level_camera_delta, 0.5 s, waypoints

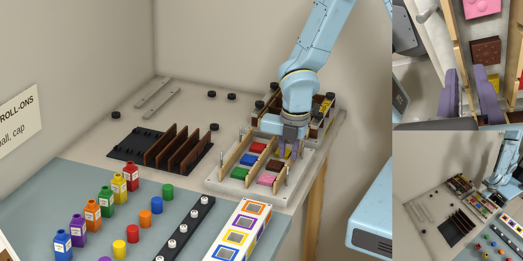R 232 787 1326, 0 100 0, -92 0 40, 18. Camera 855, 0 48 88, 100 -1 0

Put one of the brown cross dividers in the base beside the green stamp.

R433450549500500500500
